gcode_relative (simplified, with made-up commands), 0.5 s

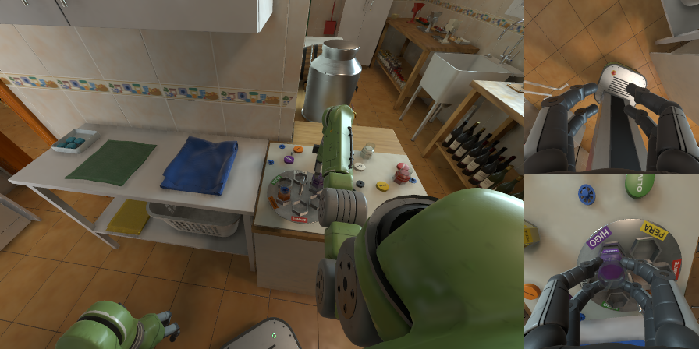R 491 -500 119, -1 0 -100, -76 66 1, 23, tips 20 -19 146, 18 20 146, -18 17 146, -18 -17 145. L 243 187 55, 0 0 -100, 36 -93 0, 40, tips 18 28 147, 18 -28 146, -18 -28 146, -18 28 147. Base. Camera 103 -37 711, 61 -30 -74, -45 -89 0

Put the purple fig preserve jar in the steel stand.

T1 G91 G1 X0.4 Y-0.1 Z-7.8 A-0.2 B-0.5 C2.8 S8.0
T2 G91 G1 X0.0 Y0.0 Z0.0 A0.0 B0.0 C0.0 S39.7
